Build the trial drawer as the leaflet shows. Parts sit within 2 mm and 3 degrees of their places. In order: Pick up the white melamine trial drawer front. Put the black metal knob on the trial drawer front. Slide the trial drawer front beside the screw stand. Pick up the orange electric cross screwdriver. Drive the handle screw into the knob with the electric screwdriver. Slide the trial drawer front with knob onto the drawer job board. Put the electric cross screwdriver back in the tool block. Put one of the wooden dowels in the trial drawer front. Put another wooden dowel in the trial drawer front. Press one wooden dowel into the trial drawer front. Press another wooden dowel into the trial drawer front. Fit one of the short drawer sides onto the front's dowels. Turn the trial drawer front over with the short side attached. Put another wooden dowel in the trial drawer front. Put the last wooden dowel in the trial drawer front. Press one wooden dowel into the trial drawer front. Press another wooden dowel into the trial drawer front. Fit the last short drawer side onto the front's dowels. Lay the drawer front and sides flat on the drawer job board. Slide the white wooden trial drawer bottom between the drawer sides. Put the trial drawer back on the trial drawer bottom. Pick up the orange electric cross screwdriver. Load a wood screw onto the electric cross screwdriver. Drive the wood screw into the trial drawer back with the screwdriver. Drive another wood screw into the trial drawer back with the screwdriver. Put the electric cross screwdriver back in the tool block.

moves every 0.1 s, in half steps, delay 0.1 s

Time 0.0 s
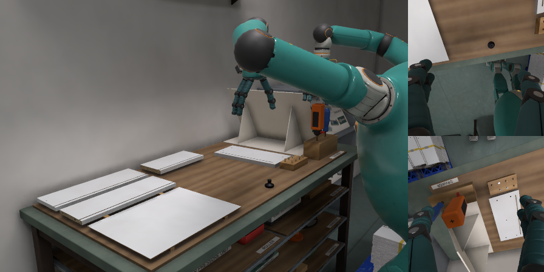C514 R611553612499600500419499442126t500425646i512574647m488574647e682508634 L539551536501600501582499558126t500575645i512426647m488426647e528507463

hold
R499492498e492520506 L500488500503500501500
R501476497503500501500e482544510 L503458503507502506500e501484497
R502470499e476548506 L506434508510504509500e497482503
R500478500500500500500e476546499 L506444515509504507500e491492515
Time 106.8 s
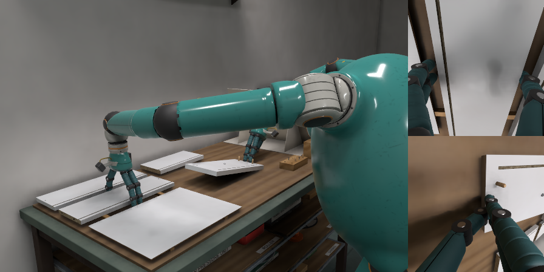C514 R543614610464584459449446434000t500522641i512522658m488522657e629530618 L433616524502600501424501565123t500572645i512431647m488431647e480547467

Ri500484494 Lt500503500i500505500m500505500
Rt500513490i500491497 Li500505500m500505500
Rt500511491i500494499 Li500504500m500505500
Rt500510491i500496500 Li500504500m500505500
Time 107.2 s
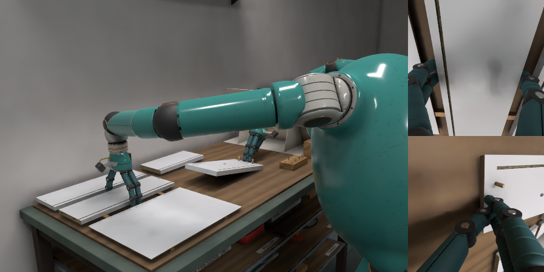C514 R543614610464584459448445434000t500525640i512521656m488524657e629530618 L433616524502600501424501565121t500574645i512436647m488436647e480547467

Rt500508493 Li500504500m500505500
Rt500510492i500495500 Li500504500m500505500
Rt500508494i500495500 Li500504500m500499500
Rt500509493i500494500 Li500505500m500499500
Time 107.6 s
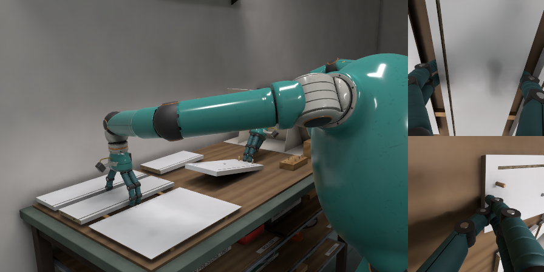C514 R543614610464584459448446434000t500525640i512523657m488524658e629531618 L433616524502600501424501565117t500575645i512440647m488441647e480547467

Rt500510492i500496501 Lt500486504i500507501m500509501
Rt500508493 Lt500470505i500519501m500522501
Ri500496500 Lt500456504i500530500m500532499
Rt500510491 Lt500457503i500532500m500532499
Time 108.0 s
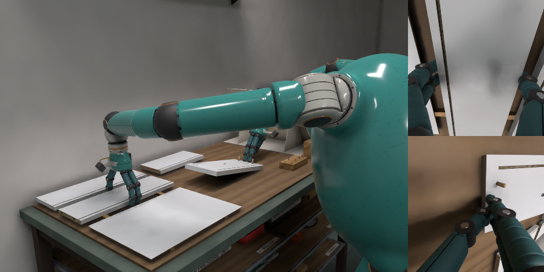C514 R543614610464584459448446434000t500524640i512523658m488524658e629531618 L433616524502600501424501565112t500571646i512441647m488441647e480547467

Rt500509493i500493499 Lt500457502i500535499m500535499
Rt500510493i500491498
Rt500509494i500490498 Lt500459502
Rt500508494i500489498
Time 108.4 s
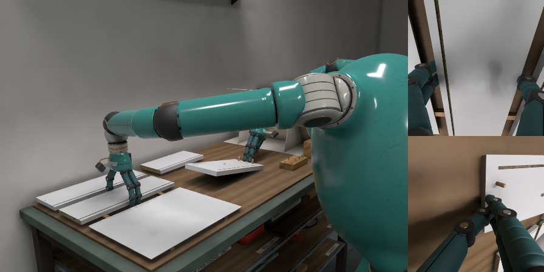C514 R543614610464584459448446434000t500524640i512523657m488524658e629531618 L433616524502600501424501565111t500569646i512441646m488441647e480547467

Ri500494500
Rt500506494i500496500
Rt500507493
Rt500507494i500497500 L500494500
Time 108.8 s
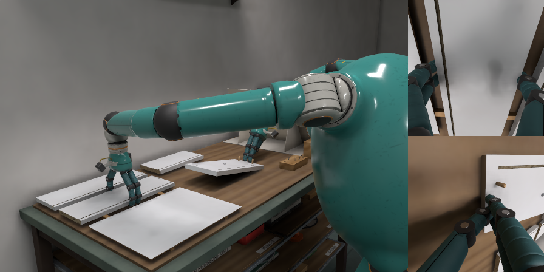C514 R543614610464584459448446434000t500523641i512523658m488524658e629531618 L433616524502600500424501565111t500569646i512441647m488441647e480547468

Ri500495499 L500476500
Rt500509494i500491498 L500450503503500500500
Rt500512491i500489497 L506426505505500497500
Rt500510492i500491498 L518414507509500492500
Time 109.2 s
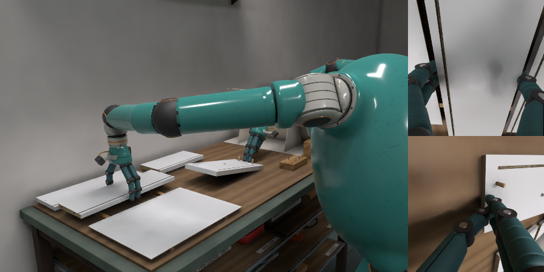C514 R543614610464584459449445434000t500524640i512523657m488524657e629531618 L433609524502600502424501565111t500569646i512441647m488441647e479544466

Rt500508493i500495500 L534410513519500484500
Rt500508493 L548414518527500478500
Rt500507494 L556420521528500477500
Rt500510492i500496500 L560426528526498475500
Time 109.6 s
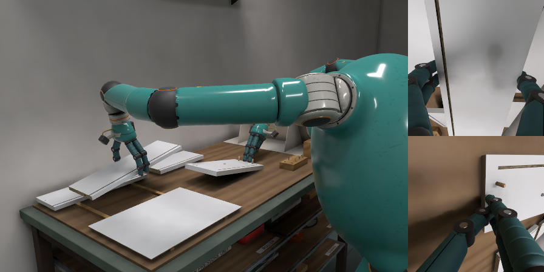C514 R543614610464584459448445434000t500524640i512523657m488524657e629531618 L442590528514598517424500565111t500569646i512441647m488441647e478537459

Rt500511491 L565432538525500477500
Rt500510492i500493499 L571442543524500478500
Ri500490498 L575452548523500480500
Ri500488497 L575458551523500480500
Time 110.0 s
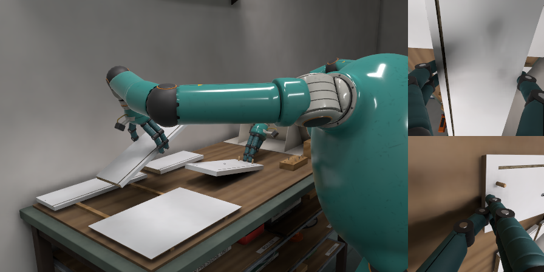C514 R543614610464584459449445434000t500524640i512523658m488524658e629531618 L458575536530589534424500565111t500569646i512441647m488441647e479535453

Ri500488497 L578460554524500481500
Rt500510492i500493498 L578460554521500481500
Ri500495499 L576460552521500481500
Rt500510493 L578460554523500483500
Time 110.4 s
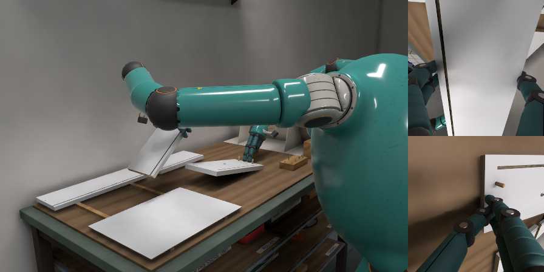C514 R543614610464584459448445434000t500524640i512523657m488523657e629531618 L475566548541577548424500565111t500569646i512441647m488441647e479537452

Ri500495500 L576462552521498481500e500508503
Rt500507495i500494500 L578460554521500481500
Rt500506496i500495501 L578460554521500481500
L578464554521500481500
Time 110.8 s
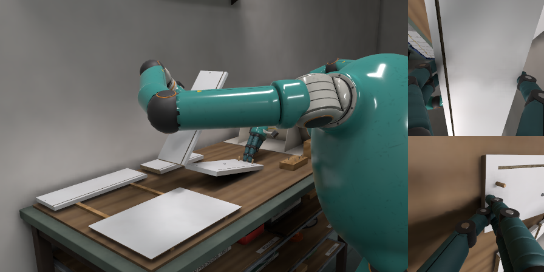C514 R543614610464584459448445434000t500524640i512523657m488524658e629531618 L493557559551563559424500565111t500569646i512441647m488441647e479539453

Rt500507495i500496500 L578468557523500483500
Rt500507494 L577476558521500484500
Rt500506494 L571486558517500486500
Ri500493499 L565498559513500488500
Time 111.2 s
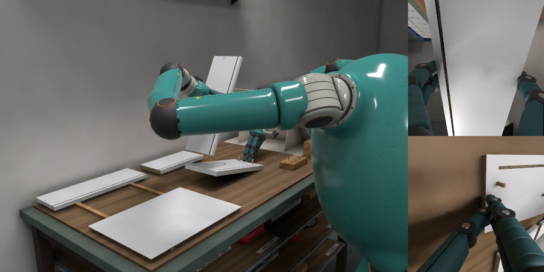C514 R543614610464584459448446434000t500524641i512524658m488524658e629531618 L510551572557546568424500565111t500569646i512441647m488441647e479544459

Rt500507495i500491499 L561506558512500489500
Ri500489498 L561510561512500492500
Rt500512490i500487498 L560514562512500492500
Rt500511490i500484497 L558516561511500491500
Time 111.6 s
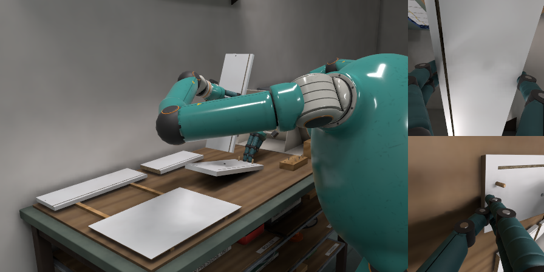C514 R543614610464584459448446434000t500524641i512523657m488524657e629531618 L524552585561535571424500565111t500569646i512441647m488441647e481550470

Ri500492499 L557518560509498492500
Rt500511490i500495500 L557516560509498492500t500460502i500536499m500536498
Rt500508494i500496500 L558516561509500492500
Rt500511491i500496500 L555518558509500492500
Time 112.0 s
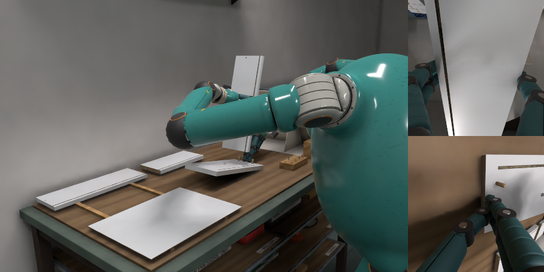C514 R543614610464584459448446434000t500524640i512523658m488524657e629531618 L537555599562526574424500565111t500569646i512441647m488441647e485556482

Rt500508494i500491498 L546526548508500494500
Rt500510492i500488497 L531534532507498495500
Rt500512491i500487496 L512540510
Rt500508494i500485496 L500536497
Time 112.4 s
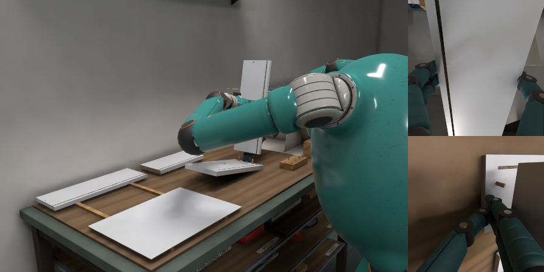C514 R543614610464584459449445434000t500524640i512523657m488523657e629531618 L546562608563519575423500564111t500569645i512441647m488441646e492563492

Rt500511491i500489498
Rt500507495i500492499 L497502500
Rt500509493i500488498
Rt500509494i500492500
Ri500489499
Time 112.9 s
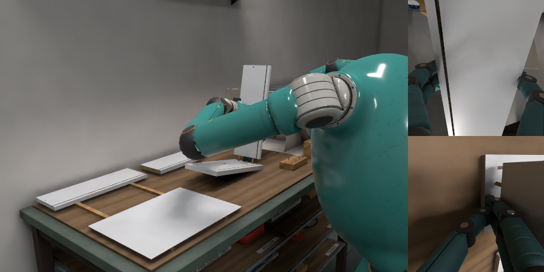C514 R543614610463584459448445434000t500524640i512523657m488524657e629531618 L546565607563519575423500564111t500569645i512441647m488441646e493567491

Rt500510493i500492500 L500500500
Rt500508493
Rt500509492 L498498499
Ri500492499
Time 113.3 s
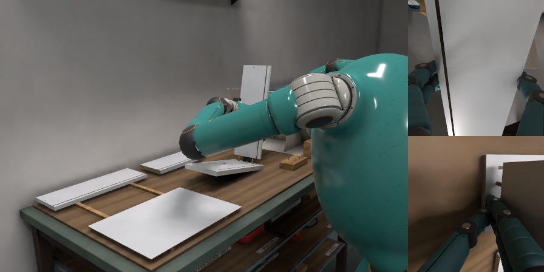C514 R543614610464584459448445434000t500524641i512524658m488524658e629531618 L546565607563519575423500564111t500569645i512441647m488441646e493567491

Rt500510492
Rt500509493i500490499
Rt500509494i500486497 L500500500
Ri500485496 E497497
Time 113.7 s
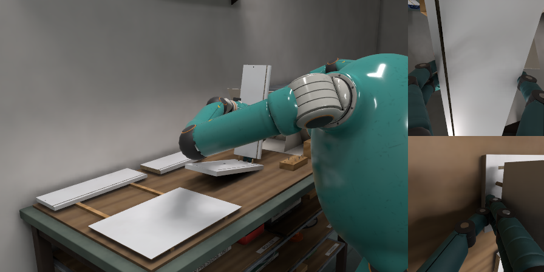C514 R543614610464584459448445434000t500524640i512523658m488524658e629531618 L546565607563519575423500564111t500569645i512441647m488441646e492567491

Rt500511492i500485496 E486482
Rt500510493 E472462
Rt500509493i500488498 E465453
E473463
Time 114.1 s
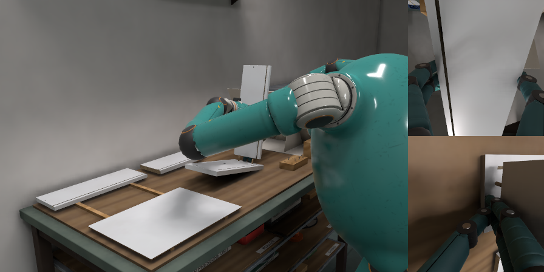C514 R543614610463584459448445434000t500525640i512523657m488524657e629531618 L546565607563519575423500564111t500569645i512441647m488441646e492567491

Rt500508494i500491500
Ri500489499
Ri500491500
Ri500491499
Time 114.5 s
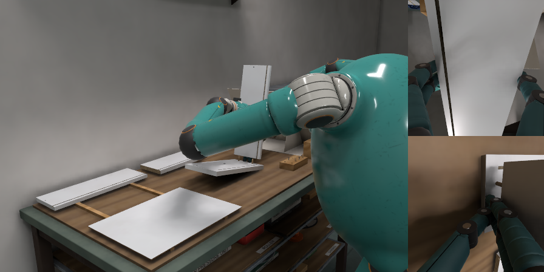C514 R543614610464584459448445434000t500525641i512523658m488524658e629531618 L546565607563519575423500564111t500569645i512441647m488441646e492567491

Ri500492499
Ri500492499
Ri500489498
Ri500486498 L498498499500502500500
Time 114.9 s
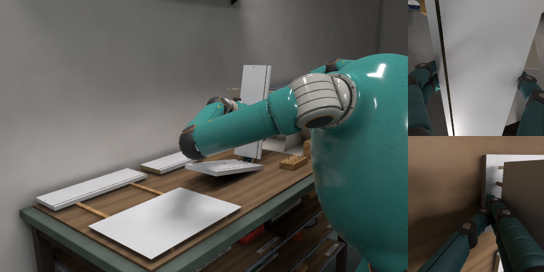C514 R543614610464584459448445434000t500525641i512524658m488524658e629531618 L546565607563519575423500564111t500569645i512441647m488441646e492567491

Rt500508493i500485498 L500498496500504500500
Ri500489499 L503500492499506497500
Ri500491499
Rt500510492i500492499 L500498500500502500500
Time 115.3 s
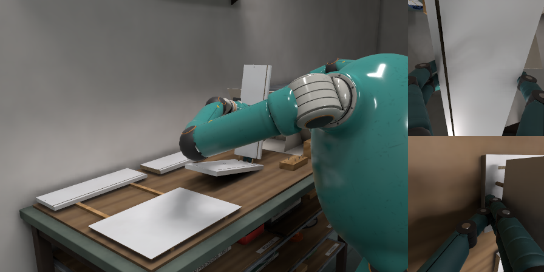C514 R543614610464584459448445434000t500524641i512523658m488524658e629531618 L546565606565519573425500566111t500569645i512441647m488441646e493567491

Ri500491498
Rt500509493i500488497
Rt500510492i500485496 L500500500
Rt500509493i500488497 L498504499
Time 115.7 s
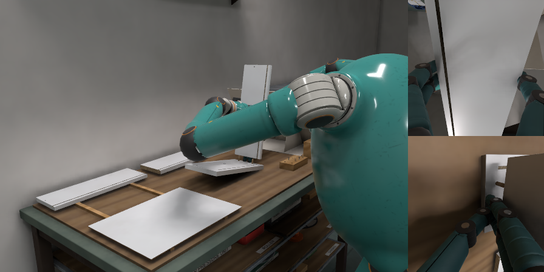C514 R543614610464584459448445434000t500524640i512523657m488524658e629531618 L546565606566519573426500567111t500569645i512441647m488441646e493568491

Rt500510492i500489498 L498506499t500461503
Rt500509494i500492499 L498506499
Rt500510493i500488499 L498506499
Rt500508494i500491500 L498506499
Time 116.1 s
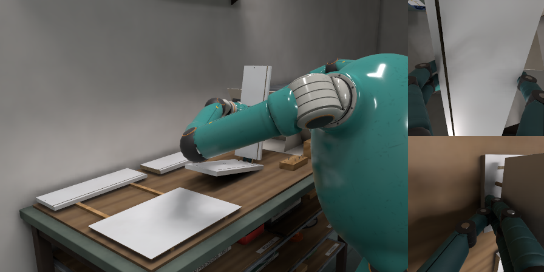C514 R543614610463584459448445434000t500525640i512523657m488524657e629531618 L546566606566519573426500567111t500569645i512441647m488441646e493568491

Rt500508494i500490499 L498506499
Ri500491500 L498506499
Ri500492499 L498510499
Rt500508493 L498510499
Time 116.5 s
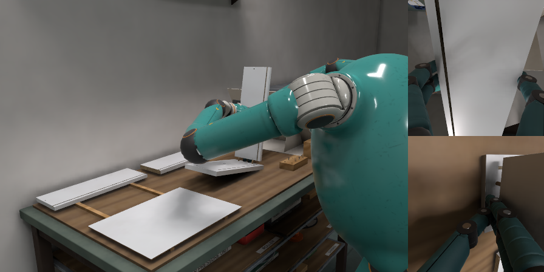C514 R543614610463584459448445434000t500525641i512523657m488524658e629531618 L546567606566519573426500567111t500569645i512441647m488441646e493569490

L498512499
Rt500509493i500491499
Rt500510493
Rt500509494i500490498
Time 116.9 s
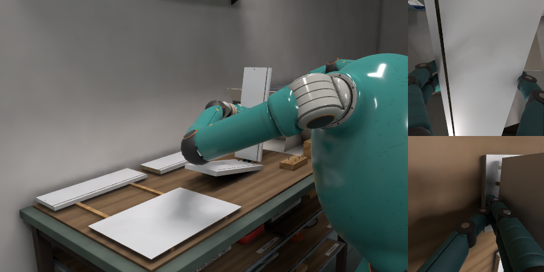C514 R543614610463584459448445434000t500524640i512523658m488524658e629531618 L546567606566518573426500567111t500569645i512441647m488441647e494570490

Rt500510493i500489497
Rt500509494i500487497
Rt500508494i500490498
Ri500488498
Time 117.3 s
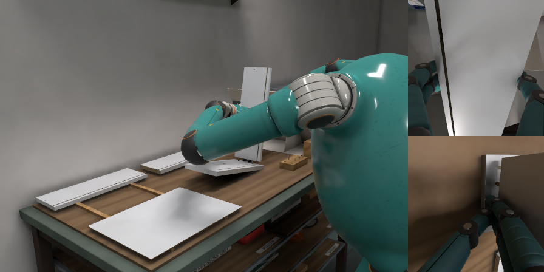C514 R543614610463584459448445434000t500525641i512523657m488524658e629531618 L546567606566518573426500567111t500569645i512441647m488441646e494570490

Ri500491499
Rt500507495i500489499
Ri500491500
Ri500490499
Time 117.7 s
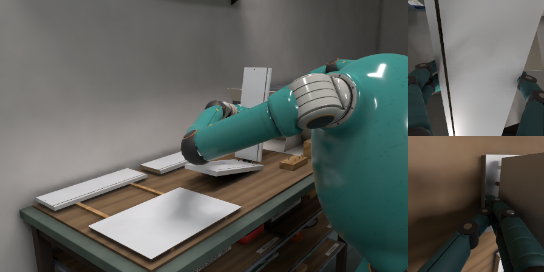C514 R543614610463584459448445434000t500525641i512523657m488524658e629531618 L546567606566518573426500567111t500569645i512441647m488441646e494570490

Ri500491500
Ri500491499
hold
hold
